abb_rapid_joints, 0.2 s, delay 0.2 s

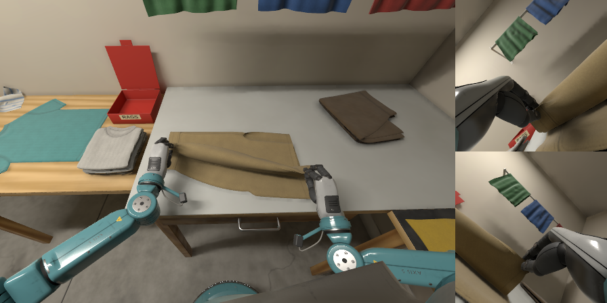R joints 0 63 -62 123 -85 -84 119, 381 -309 919, 89 -16 -42, 41 -8 91, 0, tips 16 38 125, 22 52 126, 5 51 126. L joints 34 30 -64 99 -60 -48 99, 572 91 906, 80 -15 -57, -56 11 -82, 2, tips 15 -37 124, 22 -53 126, 6 -54 126. Torso joints 318. Base. Head -12 50. Camera 140 -16 1369, 63 -13 -77, -21 -98 0
T_ROB_R: MoveAbsJ [0.4,62.7,-61.6,122.8,-85.3,-84.3,119.0], vmax, fine, tool0;
T_ROB_R: g_MoveTo 0.0;
T_ROB_R: Set_thumb [16.1,37.8,125.2];
T_ROB_R: Set_index [21.5,52.0,126.2];
T_ROB_R: Set_middle [4.8,51.3,125.7];
T_ROB_L: MoveAbsJ [34.0,30.4,-64.3,98.5,-59.7,-47.7,98.9], vmax, fine, tool0;
T_ROB_L: g_MoveTo 1.7;
T_ROB_L: Set_thumb [15.1,-36.7,124.1];
T_ROB_L: Set_index [21.6,-53.2,126.4];
T_ROB_L: Set_middle [6.4,-53.6,125.5];
Set_torso [318.3];
Set_base [0.0,0.0,0.0];
Set_head [-11.9,50.0];

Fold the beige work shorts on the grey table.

T_ROB_R: MoveAbsJ [-0.3,60.4,-62.4,118.5,-88.1,-85.2,121.5], vmax, fine, tool0;
T_ROB_R: Set_thumb [19.7,75.5,105.6];
T_ROB_R: Set_index [18.3,26.2,113.0];
T_ROB_R: Set_middle [5.0,39.2,118.8];
T_ROB_L: MoveAbsJ [33.1,30.0,-64.4,96.7,-63.8,-47.4,102.3], vmax, fine, tool0;
T_ROB_L: g_MoveTo 0.0;
T_ROB_L: Set_thumb [19.8,-71.0,107.1];
T_ROB_L: Set_index [18.5,-27.1,113.2];
T_ROB_L: Set_middle [5.2,-41.5,118.9];
Set_base [-0.1,0.0,0.0];
Set_head [-11.9,49.9];
